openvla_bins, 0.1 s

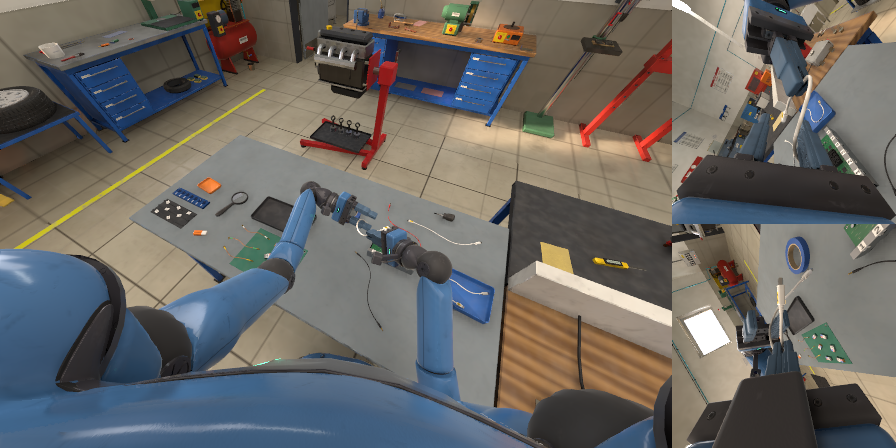R 111 33 688, -49 -29 82, 14 90 40, 3. L 112 -9 734, 88 45 -15, -29 76 58, 40. Base. Camera 873, 0 -58 -81

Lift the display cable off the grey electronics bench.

128 128 128 128 128 128 1 127 128 128 128 128 128 109 128 128 128
